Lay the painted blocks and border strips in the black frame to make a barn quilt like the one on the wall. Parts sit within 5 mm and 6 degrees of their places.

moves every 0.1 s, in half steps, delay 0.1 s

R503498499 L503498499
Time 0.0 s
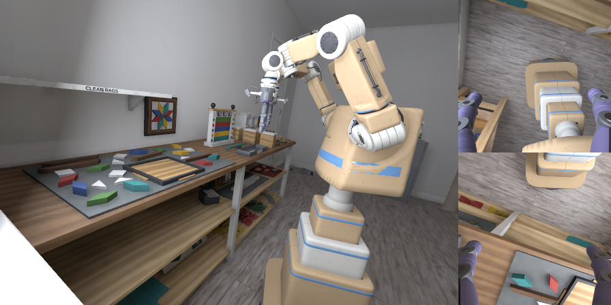C513 R553523530500600500478500403126t500426646i500574647e605450555 L533521452500600500522500597126t500575646i500426647e570450407

R503504499e489514503 L503504499
R503518499e475536511 L503518499e494522503
R501536498e465560517 L501536498e489540503
R500548500e467570518 L500548500e484550500
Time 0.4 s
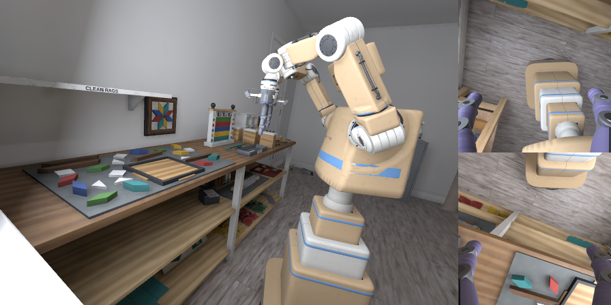C513 R553527530500600500478500403126t500426646i500574647e601456558 L533525452500600500522501597126t500575646i500426647e569454407

R502554501e476564514 L503554499e483554497
R504544500e488550505 L503546499e488548498
R504540497e493544501 L504540497e490546501
R504536497e495542497 L504534497e492546502
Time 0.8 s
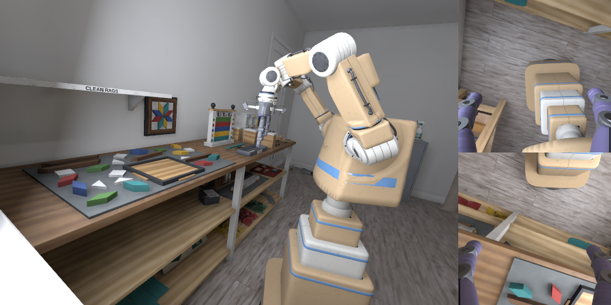C513 R553537530500600500478500403126t500426646i500574647e598468560 L533536452500600500522500597126t500575646i500426647e566464406

R503528499e499538493 L503526499e496544507
L503510499e499526506
hold
L504496500
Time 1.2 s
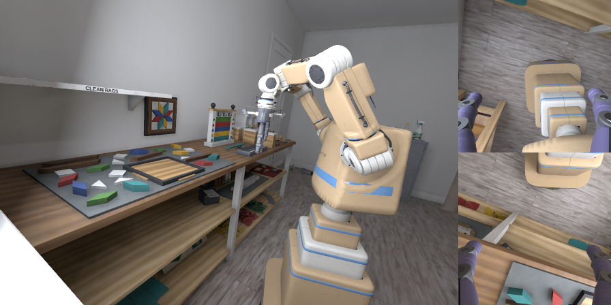C513 R553541530500600500478500403126t500426646i500574647e599472560 L533539452500600500522500597126t500575646i500426647e566469406

hold
R503500499
hold
B502501505
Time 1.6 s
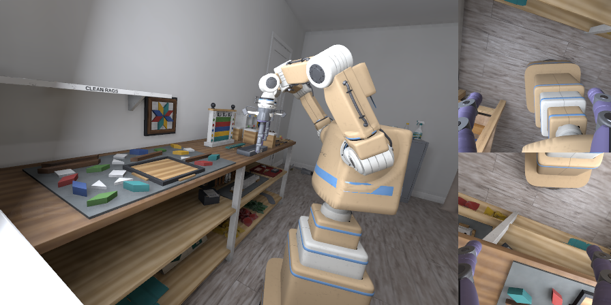C513 R553541530500600500478500403126t500426646i500574647e599472560 L533540452500600500522500597126t500575646i500426647e566469406

B505501513
B508502522
B511504530
B515505538
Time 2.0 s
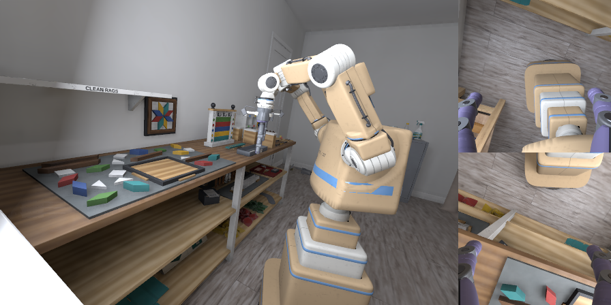C513 R545541524500600500484500401126t500426646i500574647e591472557 L531540445500600499515501599126t500575646i500426647e567469402

B518506546
B520507553
B523508561
B525508566
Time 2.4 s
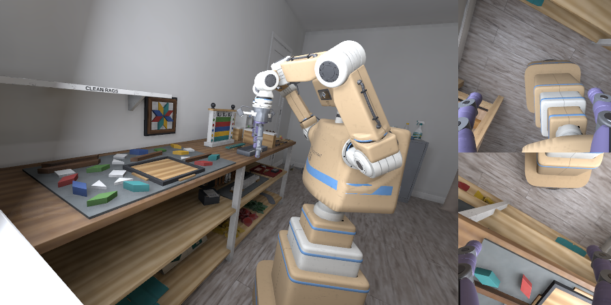C513 R531541510500600500498500400126t500426646i500574647e569472548 L527540430500600499502501600126t500575646i500426647e569469392

B527509572
B528510576
B530512581
B531512583
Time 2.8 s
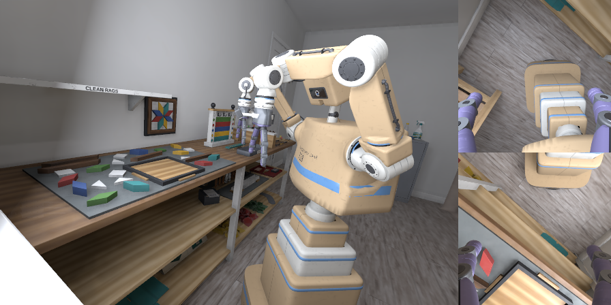C513 R512541484500600500520500402126t500426646i500574647e541472530 L526539406500600499480501598126t500575646i500426647e575469377

B531512584
B532512586
B533512588
B532512587
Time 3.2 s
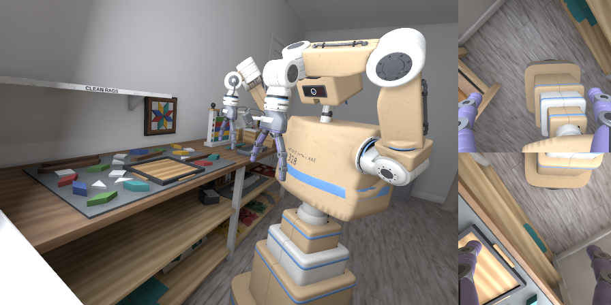C513 R498541451500600500543500410126t500426646i500574647e515472503 L530540379500600500457500590126t500575646i500426647e585469363

L503498499 B531512585
B531512582
B530511580
B528510576
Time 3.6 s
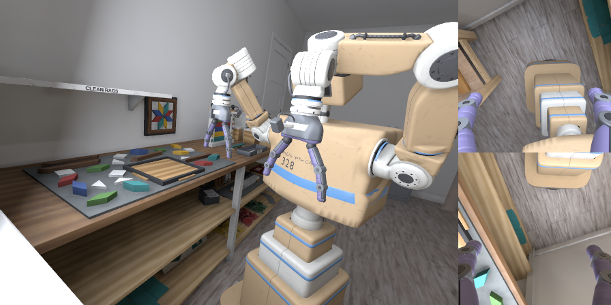C513 R492541417500600500563500423126t500426646i500574647e496472471 L541539354500600500437500577126t500575646i500426647e598469351

B526509569
B524508565
B521507557
B519507549
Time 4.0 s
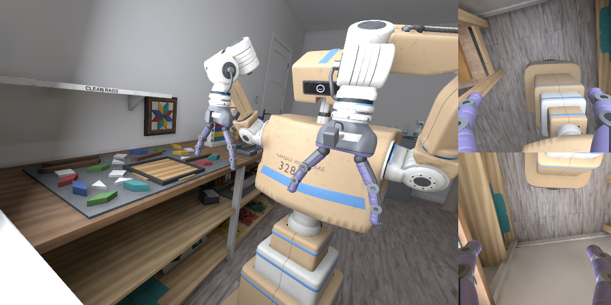C513 R494541389500600500577500436126t500426646i500574647e488472444 L554540337500600500423500564126t500575646i500426647e610469345

B517506543
B513504535
B510503527
B506502517
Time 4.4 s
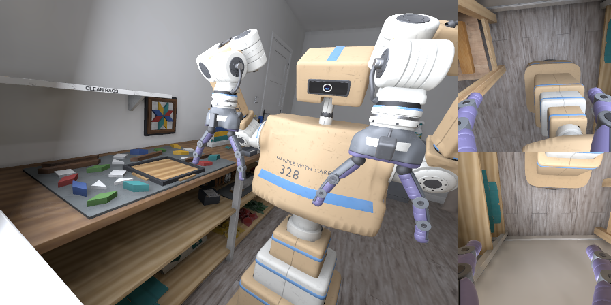C513 R497541374500600500583500444126t500426646i500574647e485472428 L562540328500600500417500556126t500575646i500426647e617469342

B503501509
hold
hold
hold
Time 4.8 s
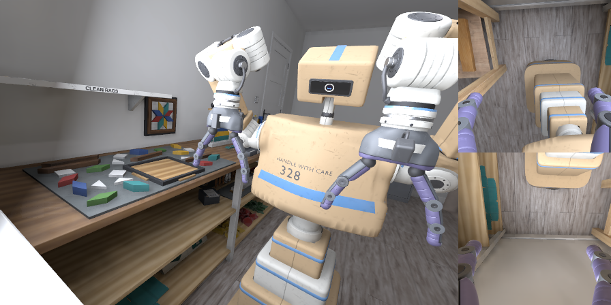C513 R497541372500600500584500446126t500426646i500574647e485472425 L563539327500600500416500554126t500575646i500426647e618469342

hold
L508490527e509490512
L515482559e523480520
L524472592
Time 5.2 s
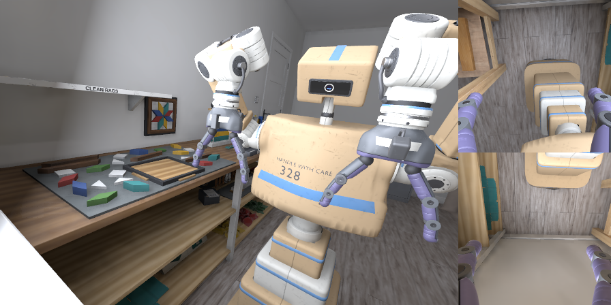C513 R497541372500600500584500446126t500426646i500574647e485472425 L565538333500600499416501554126t500575646i500426647e621467345

L528466612
L531464623
L530464618503502499500
L526470604503502499500
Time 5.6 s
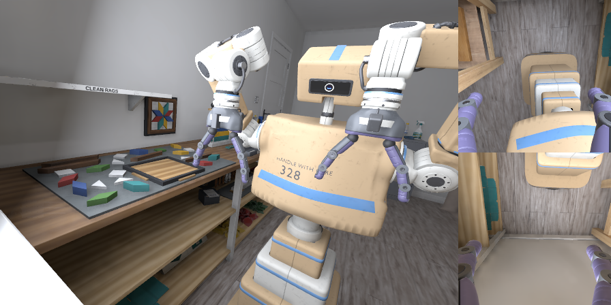C513 R497541372500600500584500446126t500426646i500574647e485472425 L570531356500600499416501555126t500575646i500426647e627463349

L520478578
L511486545
hold
hold
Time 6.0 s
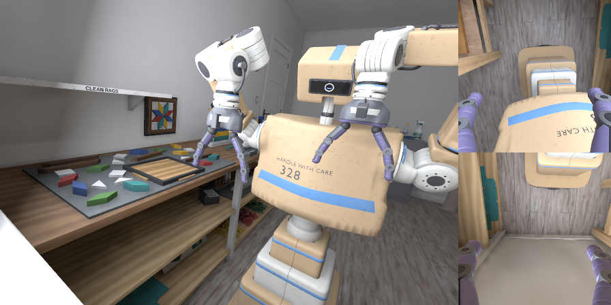C513 R497541372500600500584500446126t500426646i500574647e485472425 L573528366500600499416501555126t500575646i500426647e628462352

hold
hold
hold
L503496504
hold
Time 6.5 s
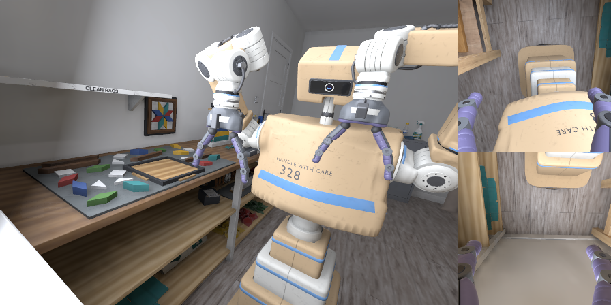C513 R497541372500600500584500446126t500426646i500574647e485472425 L573528366500600500416500555126t500575646i500426647e628462352

hold
hold
R497506510505514496500e500500500
R491518520512532491500e496502503
R483528530518548485500e486506508
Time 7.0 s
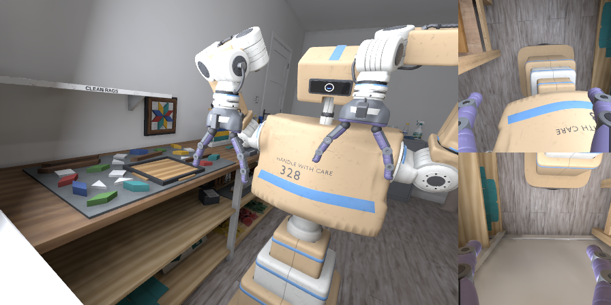C513 R496543374503600504578500437126t500426646i500574647e484472426 L573528366500600500417500555126t500575646i500426647e628462352

R480532535518556480500e471512516
R477536540518560476500e448524523
R478538543516562472500e428540530
R478540543514564471500
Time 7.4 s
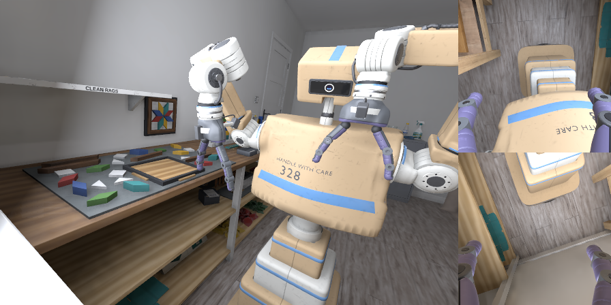C513 R493549381520597511550500413126t500426646i500574647e474477431 L573528366500600500416500555126t500575646i500426647e628462352

R478540543510562471500
R478542543507562472500 L503498502
R480542544503562470500
R480544544501562470500 L503498502
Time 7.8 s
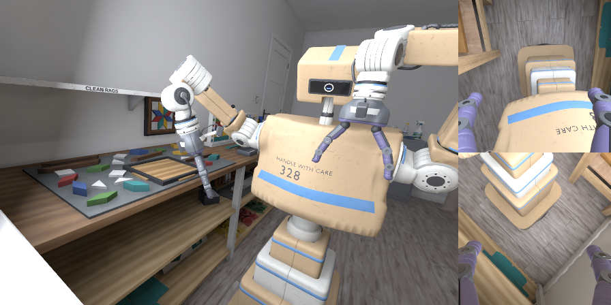C513 R489558389543590503508500400126t500426646i500574647e456493447 L573528367500600500416500555126t500575646i500426647e628462352

R481544547496562470500
R481544547493562471500
R483544546491562472500
R488536537489550478500
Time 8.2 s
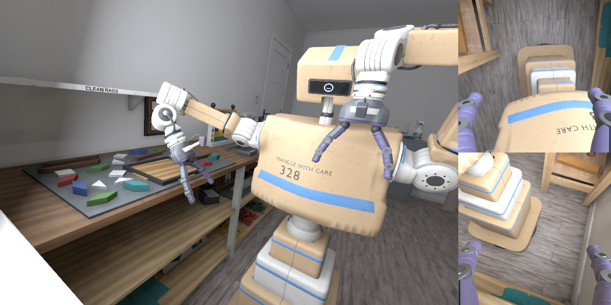C513 R484568398558578477463500407126t500426646i500574647e449514474 L573528367500600500416500555126t500575646i500426647e628462352

R490526529491538483500
R496514516494522490500
hold
hold
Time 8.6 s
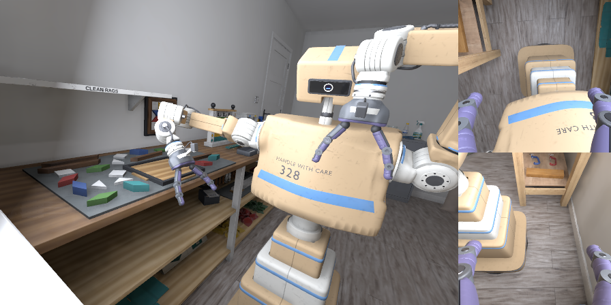C513 R483573402558570459442500418126t500426646i500574647e452524486 L573528367500600500417500555126t500575646i500426647e628462351

hold
hold
hold
R503496502
R503494502
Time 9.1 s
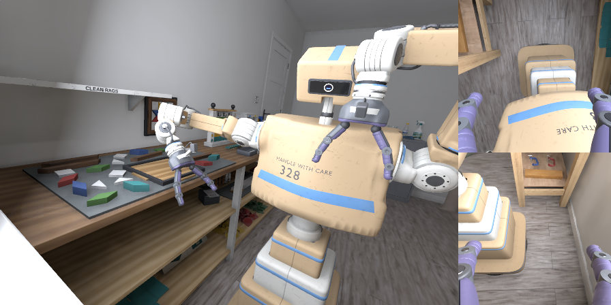C513 R483573402558570459442500418126t500426646i500574647e452524486 L573528367500600500417500555126t500575646i500426647e628462352

hold
hold
hold
R490486529505514507500
R480476555511526513500
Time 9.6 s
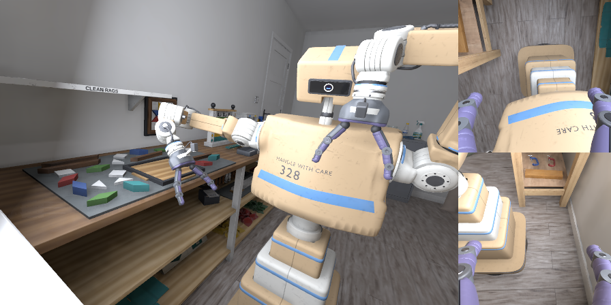C513 R482572403558571459442500419126t500426646i500574647e453525489 L573528367500600500417500555126t500575646i500426647e628462352

R482476556511528513500
R486484541508520509500
R487488532508516507500
R490488531508514507500
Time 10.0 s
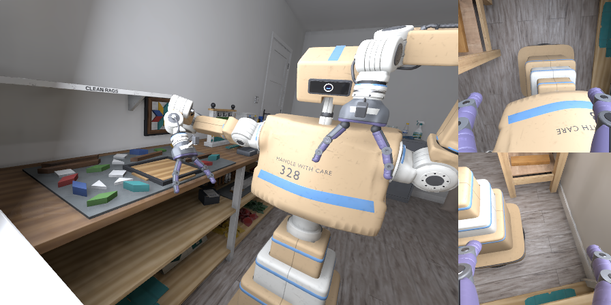C513 R477569413543578455427500431126t500426646i500574647e457530496 L573528367500600500417500555126t500575646i500426647e628462351

R492486530508514507500
R492486530508516507500e511496518
R490486531509516505500e515484522
R488488534510516506500e518472529
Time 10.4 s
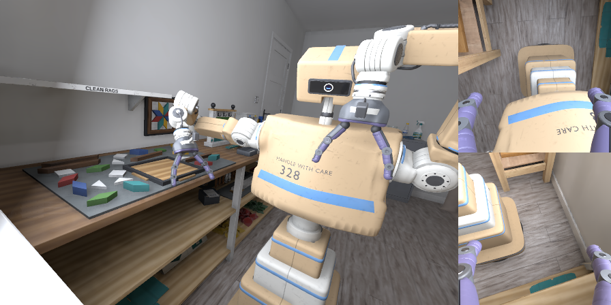C513 R475567419535582454421500439126t500426646i500574647e460529500 L573528367500600500416500555126t500575646i500426647e628462351

R485486542512520507500e529460537
R481480549513526510500e539452540
R480480555515528511500e543450538
R477478561517530510500e547444535
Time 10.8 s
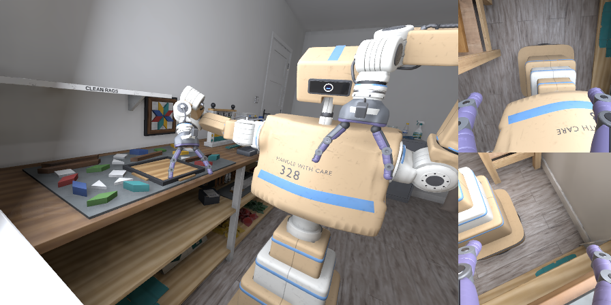C513 R471564428524587457412500452126t500426646i500574647e467521508 L573528367500600500417501555126t500575646i500426647e628462351

R465476582525542509500e564428541
R460474595529550510500e581410536
R462474591528546507500e580406525
R473480568520534505500e565420507
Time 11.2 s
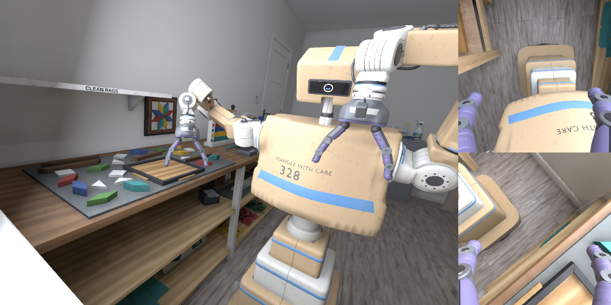C513 R463560445506595468402500481126t500426646i500574647e483504516 L573528367501600500416501555126t500575646i500426647e628462351

R485490535512518502500e534456501
hold
hold
hold
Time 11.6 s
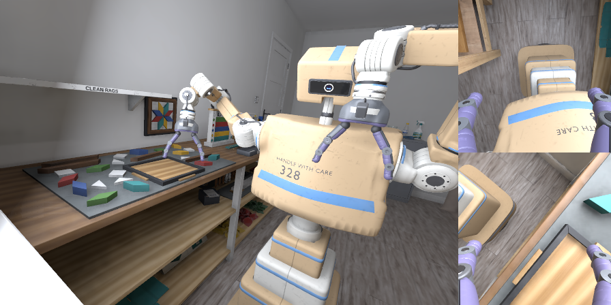C513 R460559452502597475400500492126t500426646i500574647e487498516 L573528367500600500416501555126t500575646i500426647e628462352

R503496502
Rt500501500i500499500
R494500499500490500500t500512500i500488500e496488491
R478502494502472501500e492462473
R461506492506454501500t500511499i500489499e483442453
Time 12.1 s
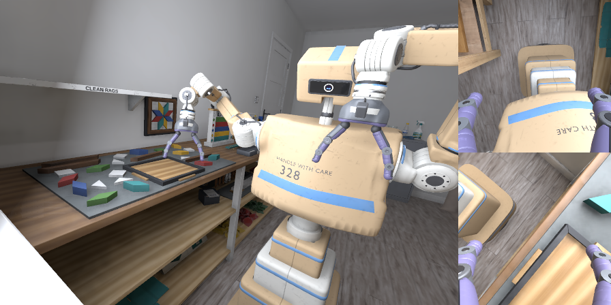C513 R459559452503597475401500487118t500432647i500567647e486495514 L573528367500600500416500555126t500575646i500426647e628462351

R449508492507438504500t500507499i500490499e460452441
R443510491507430504500t500506500i500489500e444472436
R441512490506428506500t500506500i500488500e444478432
R441514490506428506500t500506500i500488500
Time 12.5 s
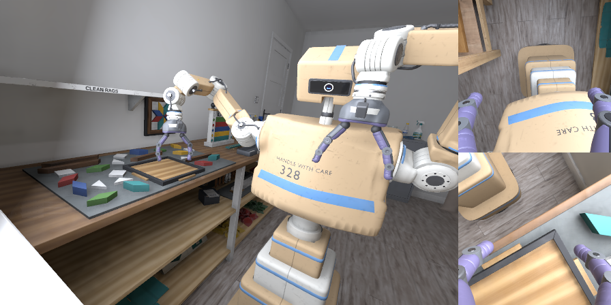C513 R448561450512598483416501446094t500443646i500554647e477487500 L573528367500600500416500555126t500575646i500426647e628462351

R441512490505428507500t500507500i500488500
R443512491504426509500t500507500i500488500
R444512489502426508500t500508500i500488500
R444514489502426508500t500508500i500495500
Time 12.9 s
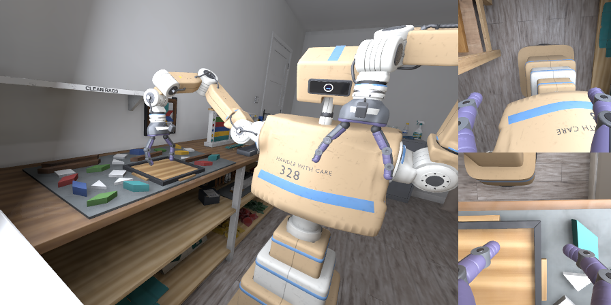C513 R435565448514599493454500411072t500451646i500540647e469482484 L573528367500600500416500555126t500575646i500426647e628462351

R441514490501426510500t500508500i500495500
R443514491499426511500t500508500i500497500
R445514492499428511500t500503500i500499500
R445516492499428511500t500507499i500487497
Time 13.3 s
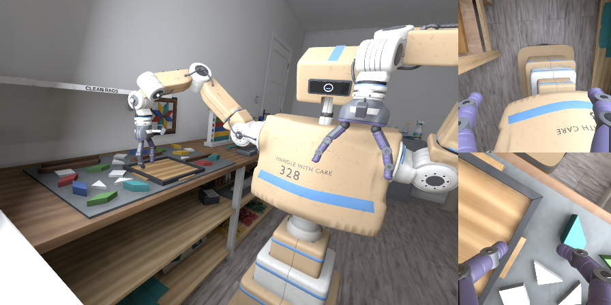C513 R423568446510599500505500400056t500461646i500534647e465481471 L573528367500600500416500555126t500575646i500426647e628462351

R445516492497426510500t500505500i500499500
R445516492497428510500
R444516494495428509500t500505500i500496500
R450514495496436507500t500501500i500502500
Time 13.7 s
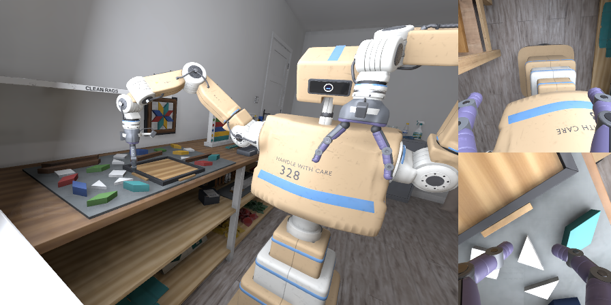C513 R410572444504600502554500416048t500466646i500531646e461484462 L573528367500600500416500555126t500575646i500426647e628462351

R461510496494448506500i500502500
R476504498497468505500
R494500499498486503500
hold
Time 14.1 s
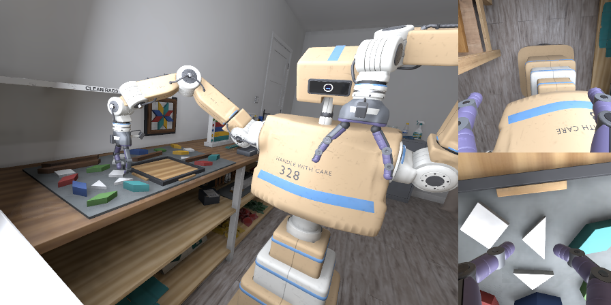C513 R403575443501600500578500437048t500467646i500532646e459487459 L573528367500600500416500555126t500575646i500426647e628462351

hold
hold
R502496501
R502498501
R502502501
